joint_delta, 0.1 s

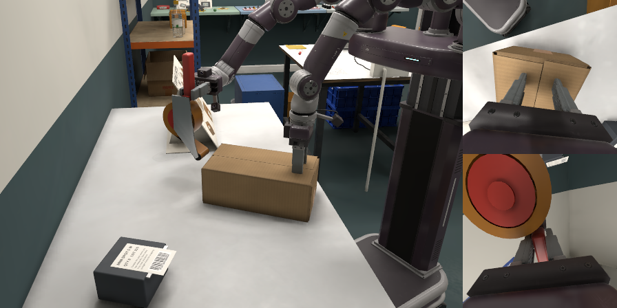R joints 17 78 19 47 -57 -66 29, 725 -215 1053, 84 55 -3, -55 84 -1, 26. L joints -18 73 4 72 0 31 -33, 524 42 886, 0 0 -100, 77 64 0, 53. Torso joints 854. Base. Camera 1206 797 1397, -47 -77 -43, -85 53 -1

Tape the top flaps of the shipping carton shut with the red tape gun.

R493638427385422492544474 L500510500492501502499501 B500500500
